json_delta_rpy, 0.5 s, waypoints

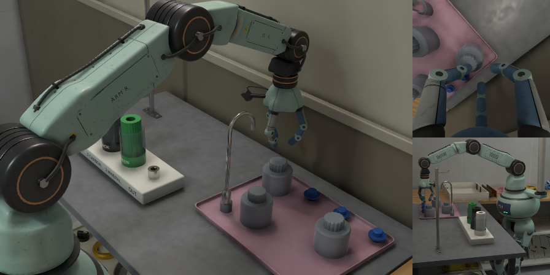R 632 -201 952, -1 0 -100, 99 -16 -1, 39, tips 0 -28 147, 24 14 146, -24 14 146. Base. Camera -549 -625 1647, 77 41 -49, 48 -88 0

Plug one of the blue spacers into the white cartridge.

{"arm": {"position": {"x": -30.2, "y": -99.7, "z": -44.4}, "rotation": {"roll": -0.2, "pitch": -0.2, "yaw": -10.7}, "grip": 0.23, "thumb": {"thumb_x": 0.0, "thumb_y": 2.3, "thumb_z": 0.2}, "index": {"index_x": -1.6, "index_y": -0.9, "index_z": 0.2}, "middle": {"middle_x": 1.6, "middle_y": -1.1, "middle_z": 0.2}}, "base": {"forward": 0.1, "left": 0.0, "turn_left": 0.0}}
